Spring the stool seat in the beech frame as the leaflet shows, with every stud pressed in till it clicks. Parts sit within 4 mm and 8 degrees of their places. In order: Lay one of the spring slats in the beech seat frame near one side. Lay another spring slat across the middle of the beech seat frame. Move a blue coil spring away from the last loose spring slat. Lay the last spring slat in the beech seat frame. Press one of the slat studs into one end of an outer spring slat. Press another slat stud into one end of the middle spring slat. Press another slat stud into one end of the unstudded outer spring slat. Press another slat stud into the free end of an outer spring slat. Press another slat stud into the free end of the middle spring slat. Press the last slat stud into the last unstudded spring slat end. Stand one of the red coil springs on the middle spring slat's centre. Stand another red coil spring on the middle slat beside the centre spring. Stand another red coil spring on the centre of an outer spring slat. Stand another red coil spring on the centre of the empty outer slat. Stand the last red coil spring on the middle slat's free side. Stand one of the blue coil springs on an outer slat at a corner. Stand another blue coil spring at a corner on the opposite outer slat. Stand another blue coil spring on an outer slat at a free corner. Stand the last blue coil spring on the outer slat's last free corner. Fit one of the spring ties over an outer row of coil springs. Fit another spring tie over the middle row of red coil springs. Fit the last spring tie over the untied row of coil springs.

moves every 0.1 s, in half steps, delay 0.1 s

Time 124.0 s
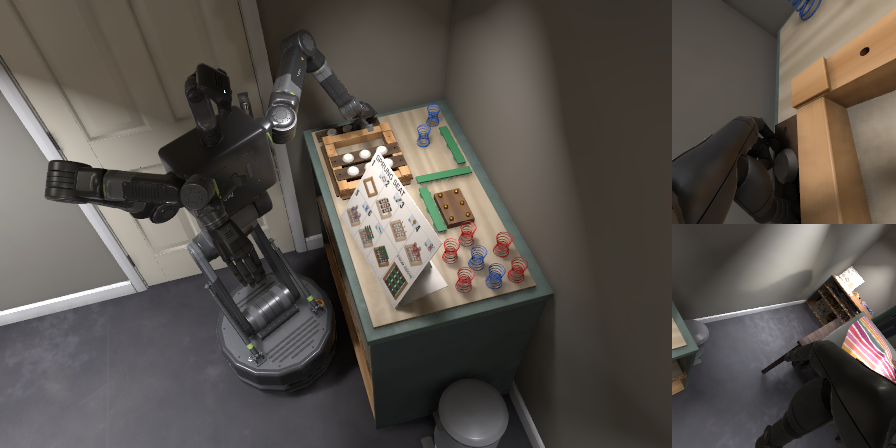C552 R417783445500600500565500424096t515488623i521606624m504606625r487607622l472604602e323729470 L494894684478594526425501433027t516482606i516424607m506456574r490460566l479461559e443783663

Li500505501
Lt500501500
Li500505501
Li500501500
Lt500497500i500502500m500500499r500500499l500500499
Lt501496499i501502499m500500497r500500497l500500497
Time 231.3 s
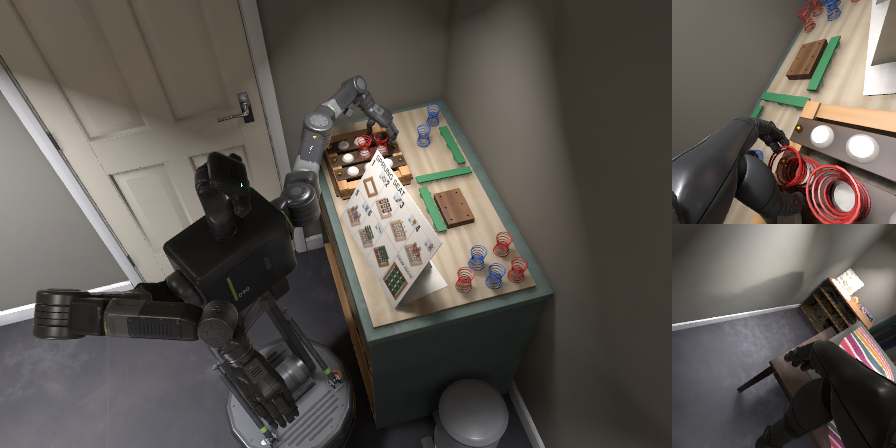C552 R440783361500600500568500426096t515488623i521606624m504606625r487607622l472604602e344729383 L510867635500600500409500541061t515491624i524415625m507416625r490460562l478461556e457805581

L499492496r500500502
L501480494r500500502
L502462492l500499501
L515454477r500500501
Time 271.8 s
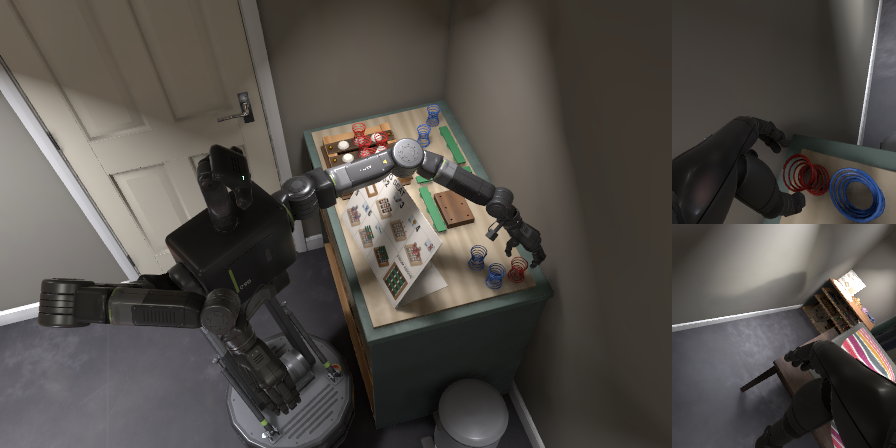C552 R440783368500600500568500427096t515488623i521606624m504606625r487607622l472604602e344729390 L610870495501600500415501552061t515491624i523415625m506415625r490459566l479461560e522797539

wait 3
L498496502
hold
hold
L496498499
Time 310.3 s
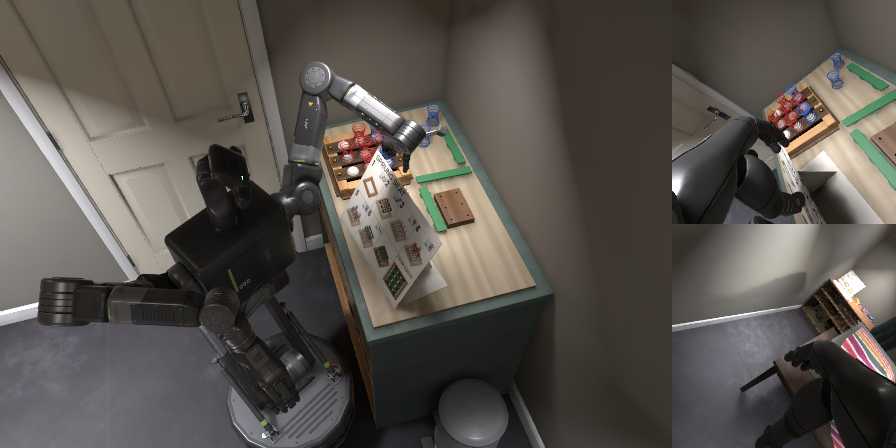C552 R440783369500600500568500427096t515488623i521606624m504606625r487607622l472604602e344729390 L521812552500600500524500403061t515491624i524415625m506415625r490460566l478461560e465749571

L501498494
L501498494
hold
hold
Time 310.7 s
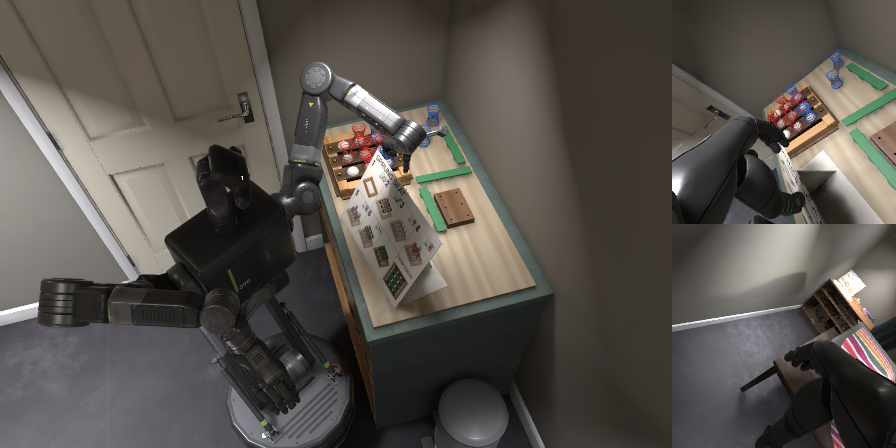C552 R440783368500600500568500427096t515488623i521606624m504606625r487607622l472604602e344729390 L521812552500600500524500403061t515491624i524415625m506415625r490460566l478461560e465749571

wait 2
B498501501
B491505502
B481512503
B471518505
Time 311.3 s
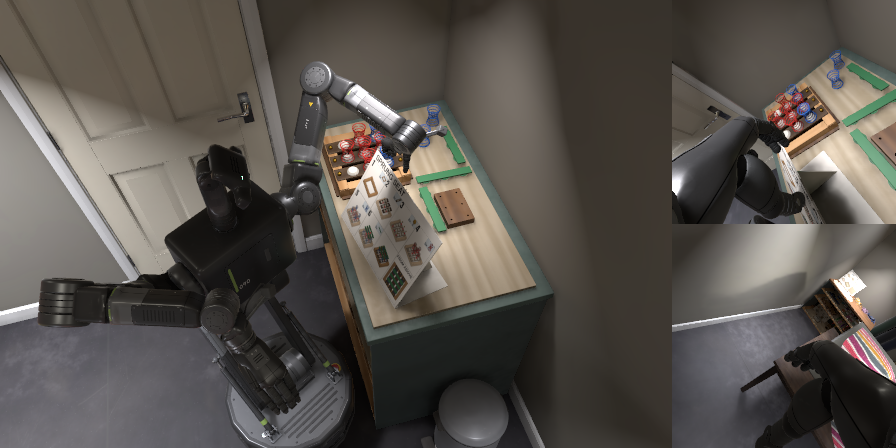C552 R440784369500600500568500427096t515488623i521606624m504606625r487607622l472604602e344729391 L521812552500600500525500403061t515491624i524415625m506415625r490460566l478461560e465749573

B463523507
B455527509
B449530510
B445532511
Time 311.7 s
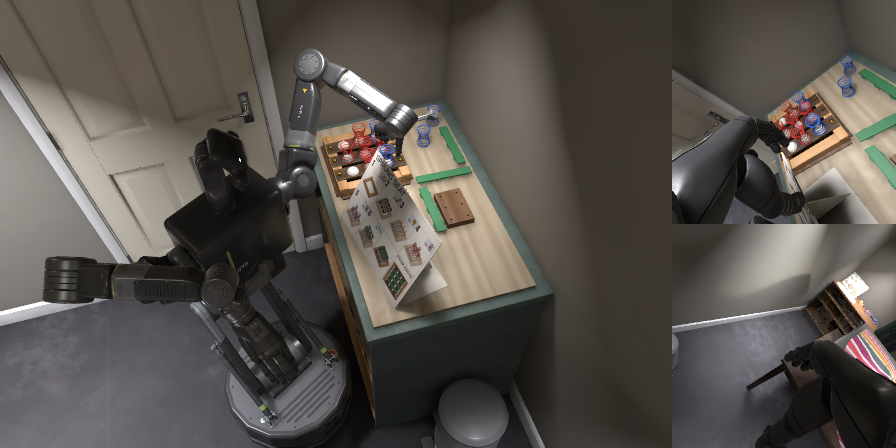C552 R438784387500600500570500428096t515488623i521606624m504606625r487607622l472604602e342729407 L516812572500600500527500404061t515491624i524415625m506415625r490460566l478461560e459749591

B443534511
L499498496 B443534511
B445533511
B448531510
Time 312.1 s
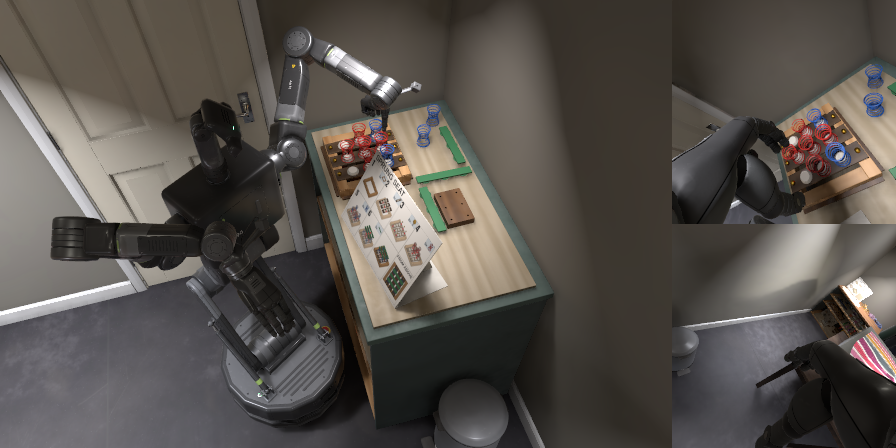C552 R435783415500600500572500431096t515488623i521606624m504606625r487607622l472604602e338729431 L506812603500600500530500404061t515491624i524415625m506415625r490460566l478461560e450749619

B454528509
B460524508
B469518506
B478513504
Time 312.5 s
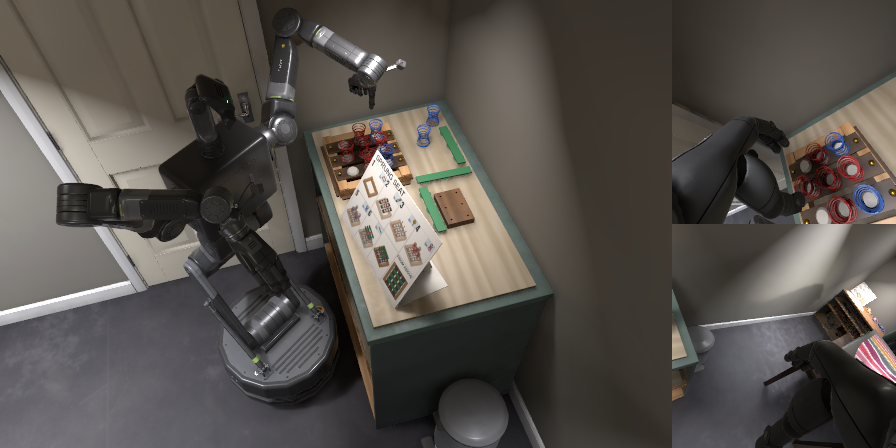C552 R431783439500600500574500433096t515488623i521606624m504606625r487607622l472604602e334729452 L498812628501600500532499405061t515491624i524415625m506415625r490460566l478461560e441749643

B488507502
hold
hold
hold
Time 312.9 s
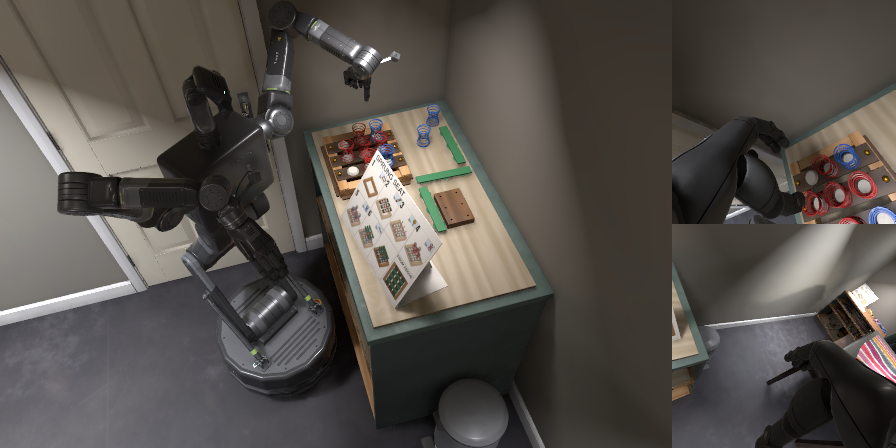C552 R430783446500600500574500433096t515488623i521606624m504606625r487607622l472604602e333729458 L495812636501600500533499406061t515491624i524415625m506415625r490460566l478461560e439749650

hold
hold
hold
hold
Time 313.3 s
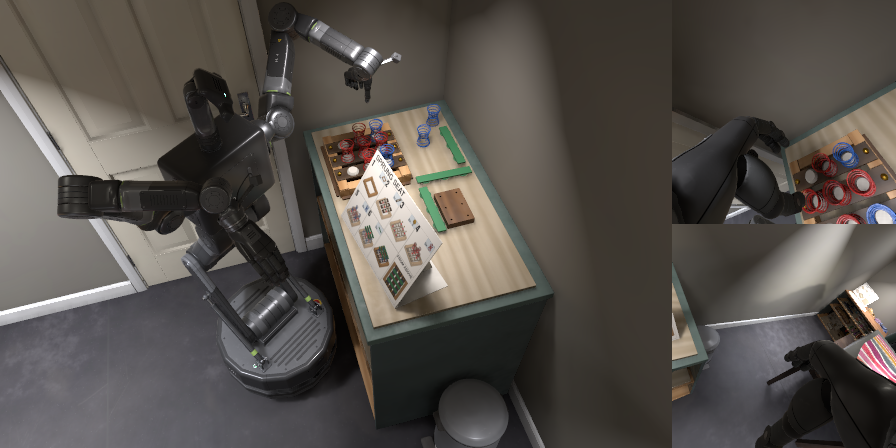C552 R430783445500600500574500433096t515488623i521606624m504606625r487607622l472604602e333729458 L495812635500600500533500406061t515491624i524415625m506415625r490460566l478461560e438750650

hold
hold
hold
hold
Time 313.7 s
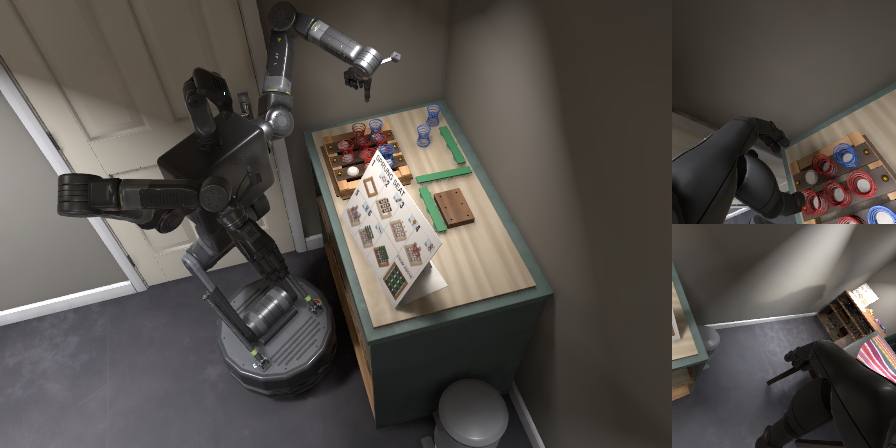C552 R430783446500600500574500433096t515488623i521606624m504606625r487607622l472604602e333729458 L495812635500600500533500406061t515491624i524415625m506415625r490460566l478461560e438749650

L525498506500516500500
L552498515500534500500
L574498520500546500500
L579498522500552500500
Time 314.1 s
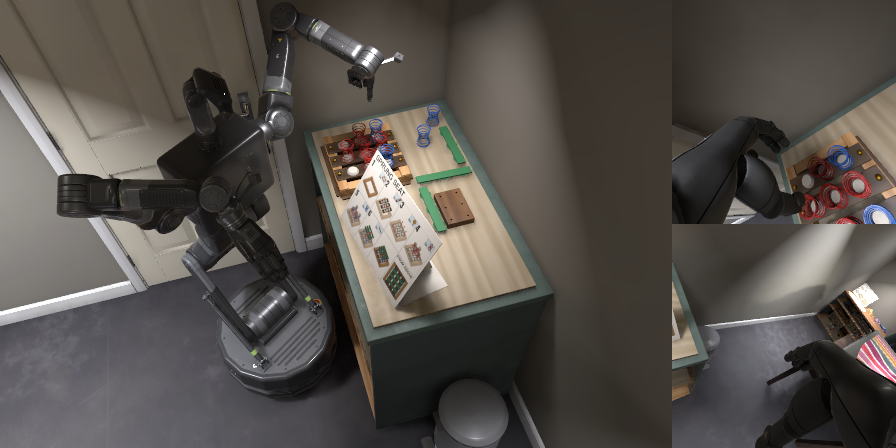C552 R430783446500600500574500433096t515488623i521606624m504606625r487607622l472604602e333729458 L500812637500600499523499403061t515491624i524415625m506415625r490460566l478461560e439751650

L579498522502554501500
L575498520503554499500
L572498519501554498500
L568498518501554498500
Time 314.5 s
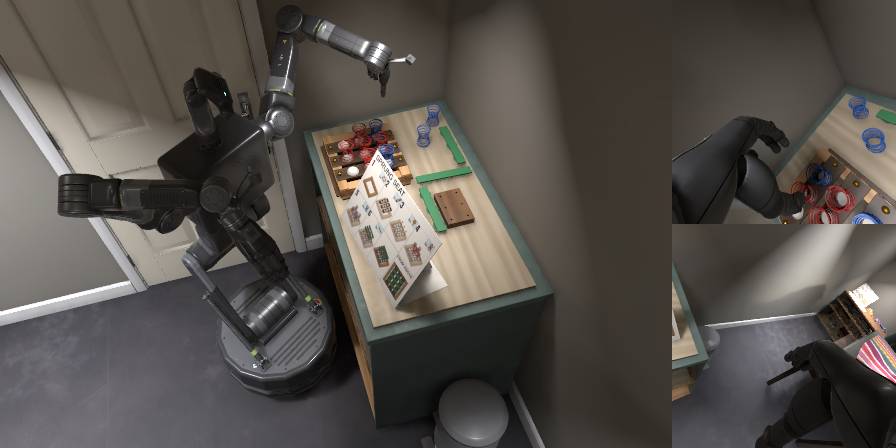C552 R430783446500600500574500433096t515488623i521606624m504606625r487607622l472604602e333729458 L515812642499600500487500401061t515491624i524415625m506415625r490460566l478461560e442754652

L565498519501554498500
L566498517501554498500
L562498516501554498500
L562498516501554498500
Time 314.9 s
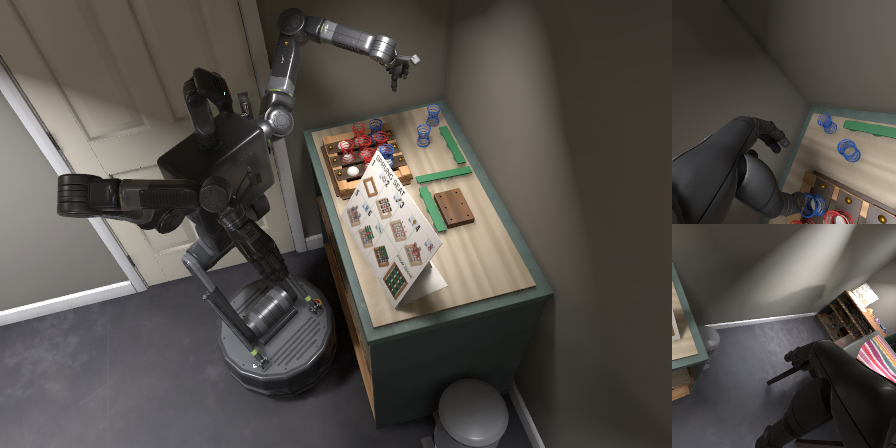C552 R430783446500600500574500433096t515488623i521606624m504606625r487607622l472604602e333729458 L528812646499600499453499412061t515491624i524415625m506415625r490460566l478461560e443759655

L558502515501554498500
L558508515501554498500
L551522512501552498500
L545536510501552498500
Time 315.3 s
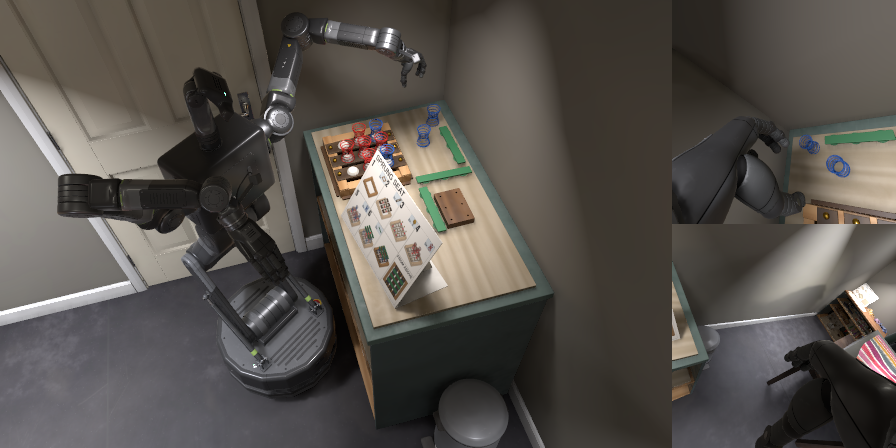C552 R430783446500600500574500433096t515488623i521606624m504606625r487607622l472604602e333729458 L538813649499600500427499432061t515491624i524415625m506415625r490460566l478461560e445765657

L535550507501552498500
L530558505501554498500
L522564503500554500500
L518568504500552500500
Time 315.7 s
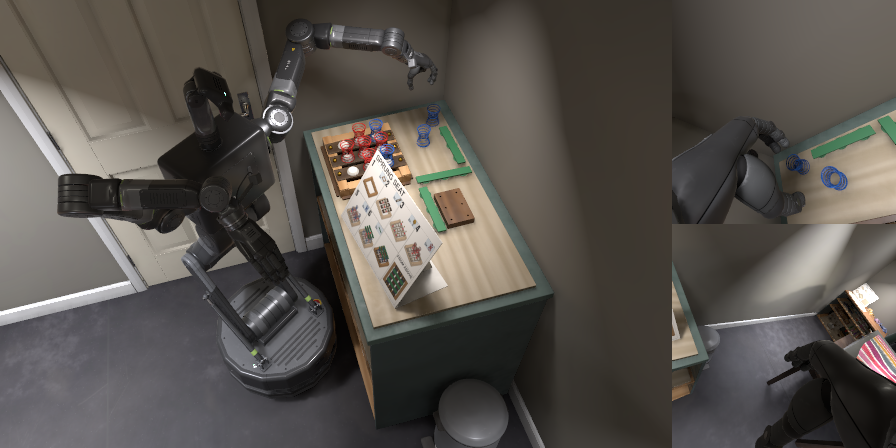C552 R430783446500600500574500433096t515488623i521606624m504606625r487607622l472604602e333729458 L547822652500600500406500466061t515491624i524415625m506415625r490460566l478461560e447772659

L515570501501550498500
L512568502501548498500
L511570499500546500500
L508570501500544500500
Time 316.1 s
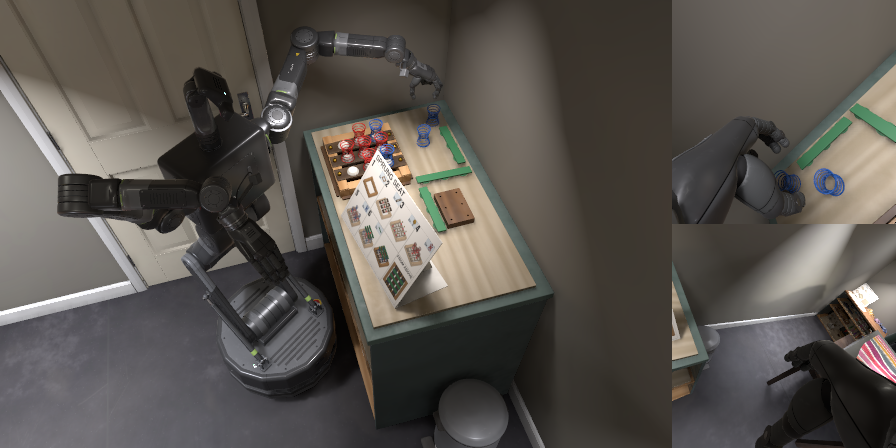C552 R430783446500600500574500433096t515488623i521606624m504606625r487607622l472604602e333729458 L551837653500600500400500500061t515491624i524415625m506415625r490460566l478461560e449781661

L507574498501544498500
L504576499501542498500
L503580497502540501500
L501582498502538501500
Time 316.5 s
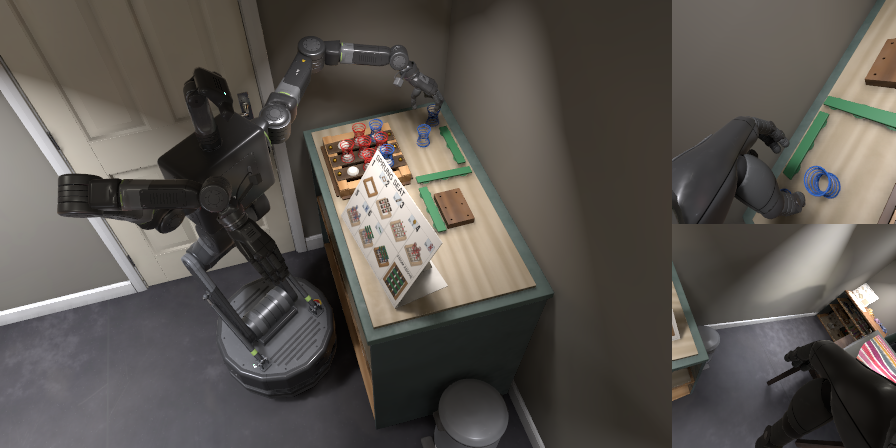C552 R430783446500600500574500433096t515488623i521606624m504606625r487607622l472604602e333729458 L552852654500600499405500530061t515491624i524415625m506415625r490460566l478461560e453791661

L501576498502532501500
L501566498501526498500
L501540498501516498500
hold
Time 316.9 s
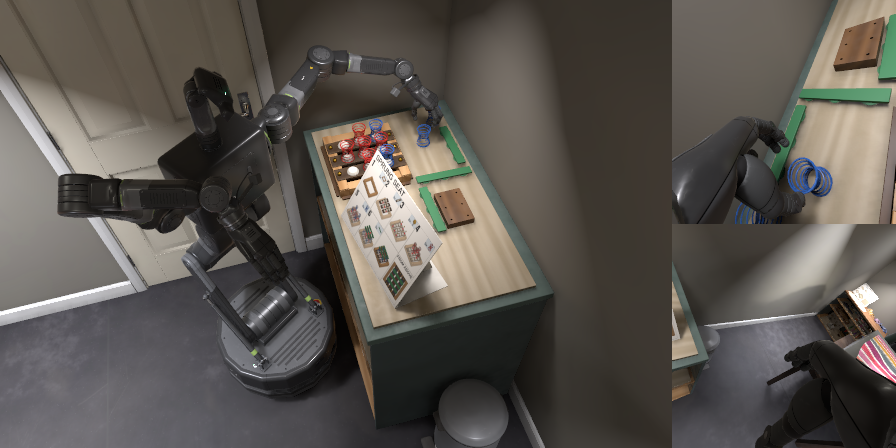C552 R430783446500600500574500433096t515488623i521606624m504606625r487607622l472604602e333729458 L552867654500600500414500550061t515491624i524415625m506415625r490460566l478461560e459798658

hold
L499496496
hold
L499508497
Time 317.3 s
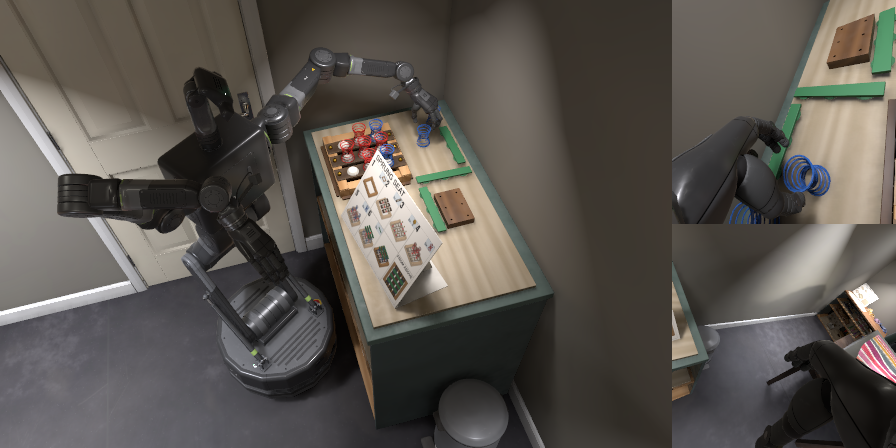C552 R430783446500600500574500433096t515488623i521606624m504606625r487607622l472604602e332729458 L552869654500600500415500553061t515491624i524415625m506415625r490460566l478461560e460799658

L497526497
L497534497501500503500
L499532497
L500524500
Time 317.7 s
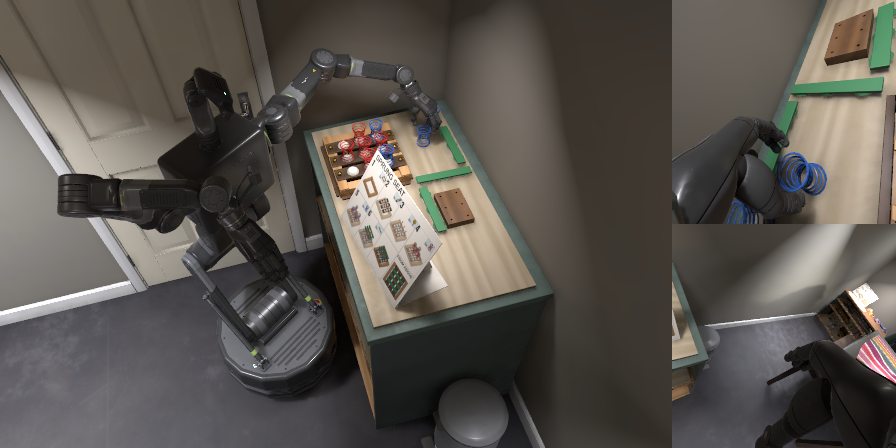C552 R430783446500600500574500433096t515488623i521606624m504606625r487607622l472604602e333729458 L552874654500600500415500553061t515491624i524415625m506415625r490460566l478461560e461800657

L499518497
L499510497
hold
hold
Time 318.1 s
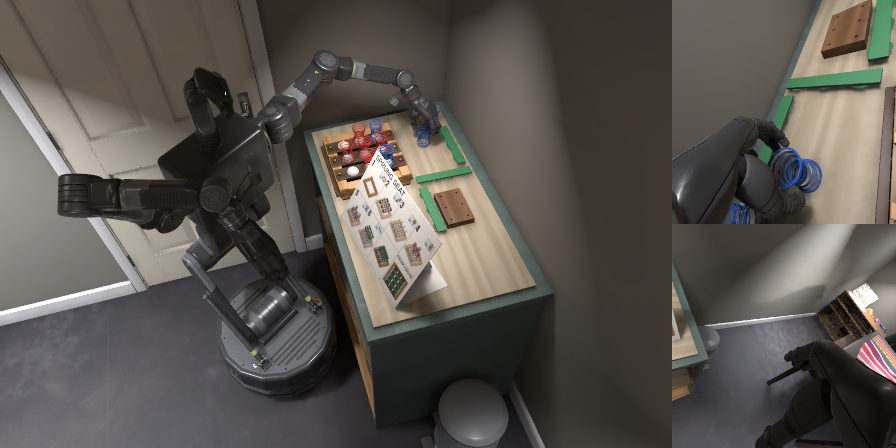C552 R430783446500600500574500433096t515488623i521606624m504606625r487607622l472604602e332729458 L552878654499600500415499553061t515491624i524415625m506415625r490460566l478461560e462802657

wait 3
L499498497
hold
hold
L499498497t500494500i500506500m500506500
Lt500488500i500512500m500511500
Lt500493500i500508500m500508500
Lt500496500i500502500m500502500l501500499
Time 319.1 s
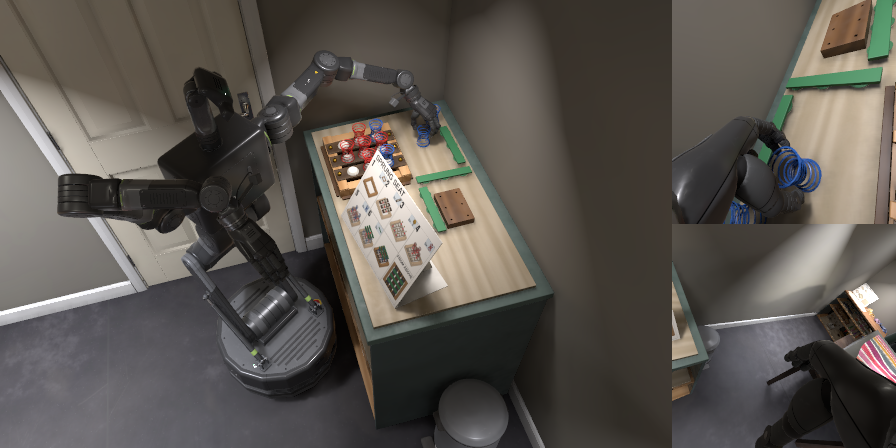C552 R430783446500600500574500433096t515488623i521606624m504606625r487607622l472604602e333729458 L552878654499600500415499553050t515486624i524421625m506421625r490460566l478461560e462802657

Lt500491499i499503500m500503499r500499498l501500498
Lt501486497i499506499m500506498r500500497l501500497
Lr500500497
L501492498t501487498i499508499m500508499r500500497l501500497
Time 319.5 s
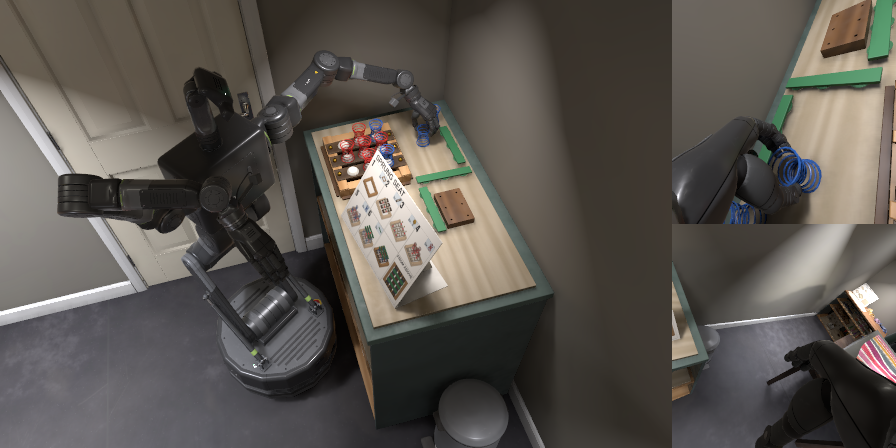C552 R430783446500600500574500433096t515488623i521606624m504606625r487607622l472604602e333729458 L552878654499600500415499553041t515481624i524424625m506424625r490460565l479461558e462802657

L501478496r500500497
L499456496500502500500m500508498r500500497l500500498
L497430495500508500500r500500497l500500498
L495406496500516500500
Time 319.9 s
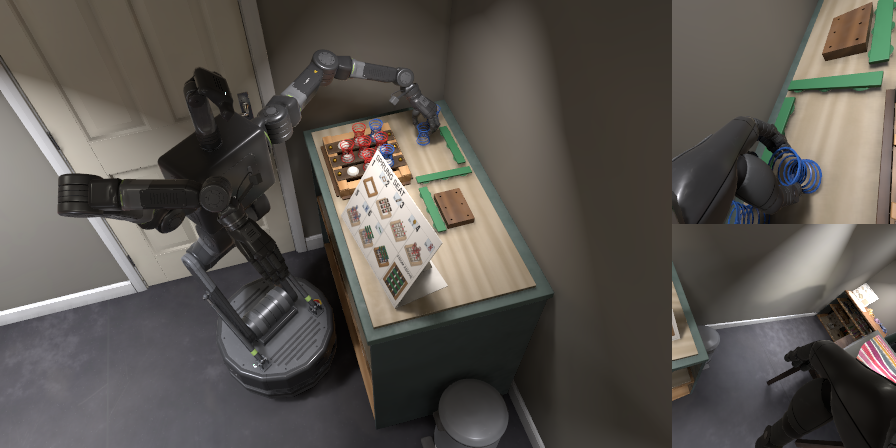C552 R430783446500600500574500433096t515488623i521606624m504606625r487607622l472604602e332729458 L552875654499600500415499553040t515480624i523426625m506425625r490460561l479461555e461801657

L492386493500524500500t500486497i500506499m500506498r500499497l500499498
L487374487500530500500
L475372479500536500500
L461374471499542502500r500499499l500499499
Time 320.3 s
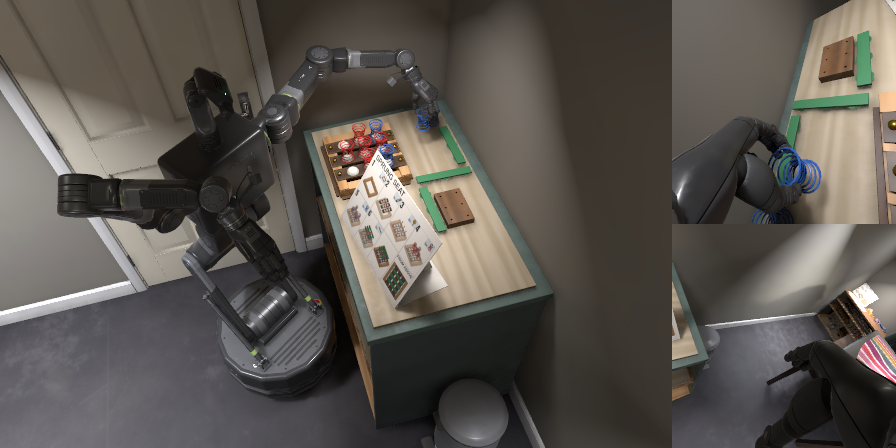C552 R430783446500600500574500433096t515488623i521606624m504606625r487607622l472604602e332729458 L550854653500600500424500565039t515480624i524426625m506425625r490460557l479460552e459797659

L440392459499548502500
L419420446499552502500
L403452437499554502500r499498499l500499499
L395478430499554502500
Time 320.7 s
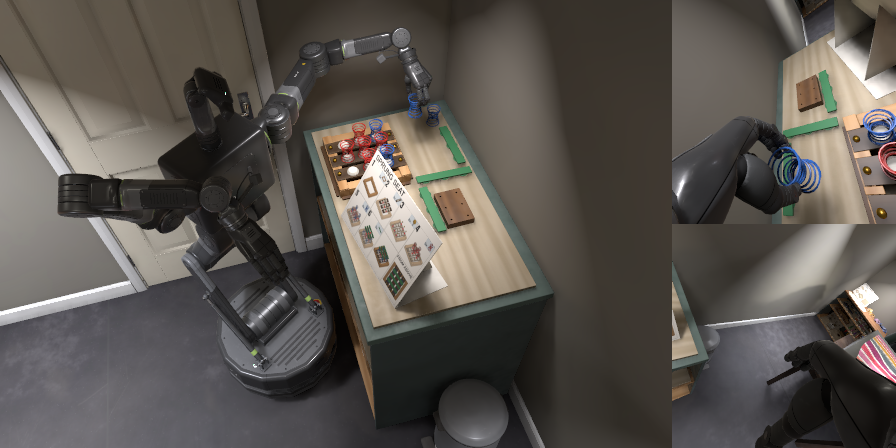C552 R430783446500600500574500433096t515488623i521606624m504606625r487607622l472604602e333729458 L539833646500600501447499585039t515480624i524426625m506425625r490459557l478459551e454794661

L393492429497554501500
L391500429497554501500
L391500427497554501500
L389500426499554504500
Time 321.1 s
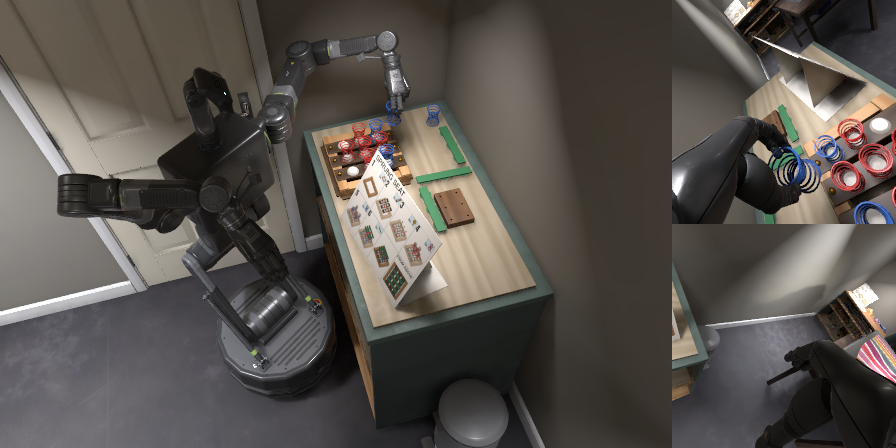C552 R430783446500600500574500433096t515488623i521606624m504606625r487607622l472604602e333729458 L518830633501600501481499598039t515480624i524426625m506425625r490457556l478458551e443795664

L388504424499554504500
L388514426499554504500e460518506
L398540433497552501500
L414572442497548501500
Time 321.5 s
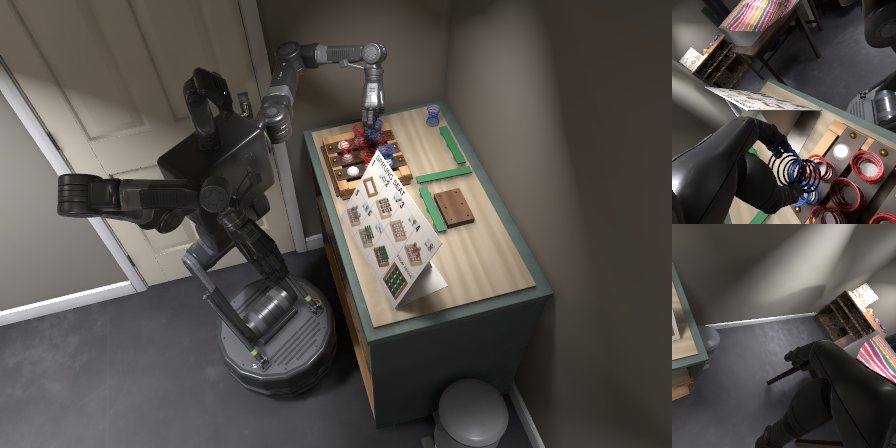C552 R430783446500600500574500433096t515488623i521606624m504606625r487607622l472604602e333729458 L497832620500600501517499598039t515480624i524426625m506425625r490457556l478458551e434797666

L438596457497540503500
L459606470499534504500
L478596482499526502500
L490578491500518500500e511514497
